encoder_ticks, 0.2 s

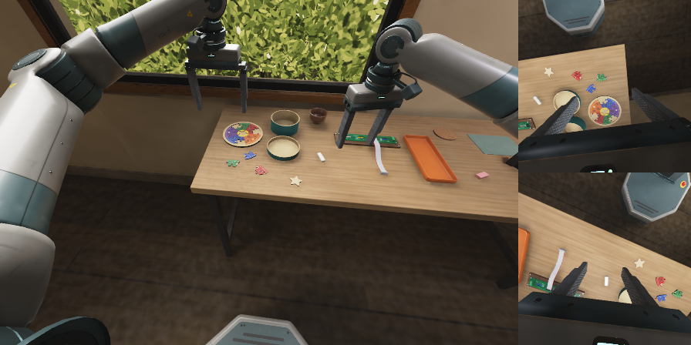R joints 89 37 -77 94 90 -103 43, 643 -217 178, 0 -1 -100, -25 97 -1, 82. L joints 94 28 -75 78 -90 107 -130, 698 189 234, 0 0 -100, 0 100 0, 128. Torso joints 629. Camera 135 9 573, 67 8 -74, 11 -99 0
3060,2470,1177,3119,3068,876,2532,82,3116,2371,1190,2937,1022,3262,570,128,629

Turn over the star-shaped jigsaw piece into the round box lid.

3058,2409,1131,3138,3069,926,2482,71,3120,2372,1185,2936,1026,3259,570,128,628
